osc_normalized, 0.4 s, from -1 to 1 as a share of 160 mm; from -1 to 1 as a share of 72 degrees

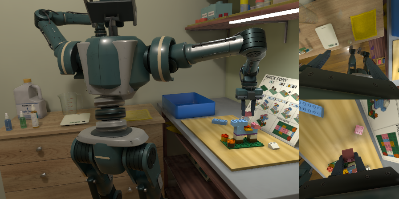R 294 -549 122, -1 0 -100, 22 -98 0, 30. L 380 260 402, 0 0 -100, 0 -100 0, 110. Base. Camera -897 -471 465, 92 32 -23, 32 -95 -4

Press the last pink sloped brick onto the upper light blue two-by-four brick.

[-0.275, 0.055, 0.119, -0.003, 0.002, -0.442, 1.00, 0.000, 0.000, 0.000, 0.000, 0.000, 0.000, -1.00, 0.000, 0.000, 0.000]
